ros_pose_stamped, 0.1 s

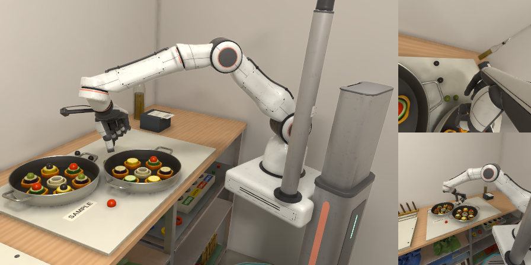R 510 446 77, -14 -19 -97, 81 -59 0, 14, tips 24 42 155, 25 92 157, 9 62 105, -14 57 93, -30 56 84. Base. Camera -501 1053 599, 65 -68 -35, -70 -71 8
pose: {position: {x: 0.5097, y: 0.4455, z: 0.0772}, orientation: {x: 0.886, y: 0.448, z: -0.107, w: 0.056}}
gripper: {position: 0.0137}
thumb: {thumb_x: 0.0244, thumb_y: 0.0416, thumb_z: 0.1546}
index: {index_x: 0.0245, index_y: 0.0915, index_z: 0.1568}
middle: {middle_x: 0.0092, middle_y: 0.0616, middle_z: 0.1052}
ring: {ring_x: -0.0138, ring_y: 0.0573, ring_z: 0.0935}
little: {little_x: -0.0303, little_y: 0.0556, little_z: 0.0844}
base: {forward: 0.0000, left: 0.0000, turn_left: 0.000}

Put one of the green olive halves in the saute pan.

pose: {position: {x: 0.5239, y: 0.4578, z: 0.0690}, orientation: {x: 0.901, y: 0.412, z: -0.121, w: 0.056}}
gripper: {position: 0.0139}
thumb: {thumb_x: 0.0244, thumb_y: 0.0415, thumb_z: 0.1546}
index: {index_x: 0.0245, index_y: 0.0912, index_z: 0.1567}
middle: {middle_x: 0.0092, middle_y: 0.0619, middle_z: 0.1048}
little: {little_x: -0.0300, little_y: 0.0556, little_z: 0.0846}
base: {forward: -0.0002, left: 0.0000, turn_left: 0.000}
